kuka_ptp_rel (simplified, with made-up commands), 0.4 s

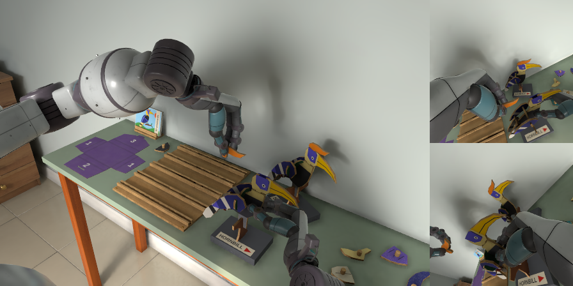R joints 39 31 -4 117 81 -43 57, 696 -135 137, 9 100 -1, 99 -9 -14, 1, tips 21 44 153, 33 64 154, 9 68 154. L joints 114 29 -63 119 54 -102 79, 688 -40 283, 5 -13 -99, -100 0 -5, 1, tips 21 -48 153, 33 -69 155, 9 -69 154. Torso joints 347. Base. Camera 115 -422 697, 70 51 -51, 59 -80 1

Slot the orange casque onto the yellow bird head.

R: PTP_REL {A1 0.17, A2 0.05, A3 0.01, A4 0.16, A5 -0.17, A6 -0.06, A7 0.32}
R: GRIP(0.0)
L: PTP_REL {A1 0.33, A2 -6.74, A3 -0.04, A4 -4.27, A5 -1.58, A6 1.87, A7 4.30}
L: GRIP(0.0)
SET_torso({t1 -1.8})
